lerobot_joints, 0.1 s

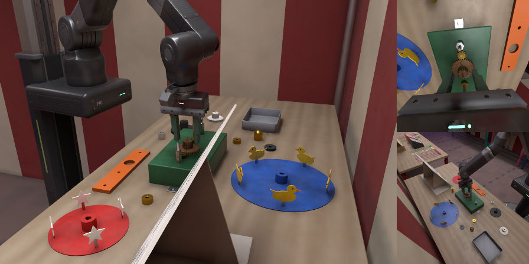R joints 19 58 69 9 57 -122, 594 -222 97, -2 14 -99, -99 -14 0, 44. Torso joints 497. Base. Camera 959 -911 426, -40 83 -38, 90 43 -1
{"j1.pos": 18.9, "j2.pos": 58.4, "j3.pos": 68.9, "j4.pos": 8.7, "j5.pos": 56.6, "j6.pos": -121.7, "grip.pos": 40, "t1.pos": 497.5, "forward.pos": 0.0, "left.pos": 0.0, "turn_left.pos": 0.0}

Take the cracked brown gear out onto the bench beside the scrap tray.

{"j1.pos": 18.9, "j2.pos": 59.8, "j3.pos": 69.1, "j4.pos": 8.8, "j5.pos": 54.9, "j6.pos": -122.0, "grip.pos": 40, "t1.pos": 497.6, "forward.pos": 0.0, "left.pos": 0.0, "turn_left.pos": 0.0}
